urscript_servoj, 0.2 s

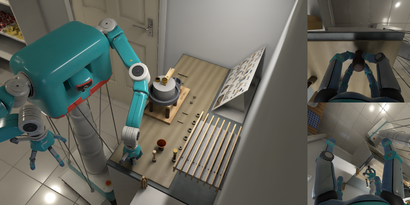R joints 65 91 -38 124 -67 104 144, 328 -360 372, 0 0 -100, 0 100 0, 126, tips 0 -73 123, 72 0 123, 0 72 123, -72 0 123. L joints 83 0 -94 50 -87 68 -59, 464 -60 55, 0 0 -100, -58 -81 0, 26, tips 0 19 123, 19 0 124, 0 -20 124, -20 0 124. Torso joints 591. Base. Camera 952 -543 1279, -39 52 -76, 79 61 1
servoj([1.1422, 1.5943, -0.6556, 2.1649, -1.1738, 1.8114, 2.5062]) # right
rq_move(0) # right
set_thumb([0.000, -0.073, 0.123]) # right
set_index([0.072, 0.000, 0.123]) # right
set_middle([0.000, 0.072, 0.123]) # right
set_ring([-0.072, 0.000, 0.123]) # right
servoj([1.4498, -0.0014, -1.6451, 0.8728, -1.5208, 1.1865, -1.0350]) # left
rq_move(202) # left
set_thumb([0.000, 0.019, 0.123]) # left
set_index([0.019, 0.000, 0.124]) # left
set_middle([0.000, -0.020, 0.124]) # left
set_ring([-0.020, 0.000, 0.124]) # left
set_torso([0.591])
set_base([0.000, 0.000, 0.0000])

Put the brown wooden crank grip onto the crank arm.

rq_move(238) # left
set_thumb([0.000, 0.003, 0.115]) # left
set_index([-0.001, 0.000, 0.112]) # left
set_middle([0.000, 0.003, 0.112]) # left
set_ring([0.003, 0.000, 0.111]) # left
set_base([0.000, 0.000, 0.0002])
